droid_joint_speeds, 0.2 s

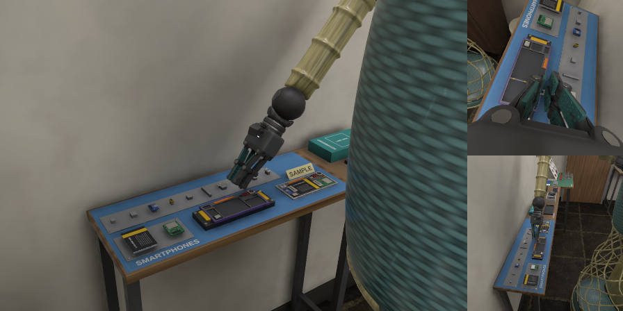R joints 112 51 20 120 8 -2 62, 582 -230 70, 21 59 -78, 95 -32 1, 9. Torso joints 814. Camera -2 550 636, 55 -70 -46, -78 -62 2

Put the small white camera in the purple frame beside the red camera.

[-0.15, 0.01, 0.12, 0.06, -0.01, 0.15, -0.03, 0.94, 0.000]
